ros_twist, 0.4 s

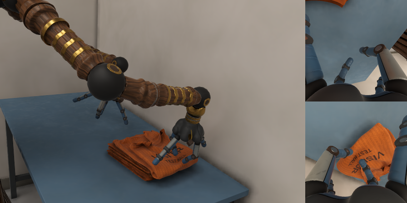R 625 -522 908, -2 22 -98, -10 97 22, 34, tips 0 -27 179, 146 0 158, 0 27 179, -146 0 157. L 485 -26 950, -27 21 -94, -63 -78 0, 36, tips 0 28 178, 145 0 157, 0 -28 179, -143 0 161. Base. Camera -154 -1361 1489, 56 77 -30, 82 -57 7

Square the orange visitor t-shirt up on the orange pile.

right_twist: {linear: {x: 0.001, y: 0.009, z: 0.056}, angular: {x: -0.07, y: -0.02, z: 0.00}}
right_gripper: {position: 0.034}
right_thumb: {thumb_x: 0.000, thumb_y: 0.000, thumb_z: 0.000}
right_index: {index_x: 0.000, index_y: 0.000, index_z: 0.000}
right_middle: {middle_x: 0.000, middle_y: 0.000, middle_z: 0.000}
right_ring: {ring_x: 0.000, ring_y: 0.000, ring_z: 0.000}
left_twist: {linear: {x: 0.000, y: 0.000, z: 0.000}, angular: {x: 0.00, y: 0.00, z: 0.00}}
left_gripper: {position: 0.036}
left_thumb: {thumb_x: 0.000, thumb_y: 0.000, thumb_z: 0.000}
left_index: {index_x: 0.000, index_y: 0.000, index_z: 0.000}
left_middle: {middle_x: 0.000, middle_y: 0.000, middle_z: 0.000}
left_ring: {ring_x: 0.000, ring_y: 0.000, ring_z: 0.000}
cmd_vel: {linear: {x: 0.000, y: 0.000}, angular: {z: 0.000}}
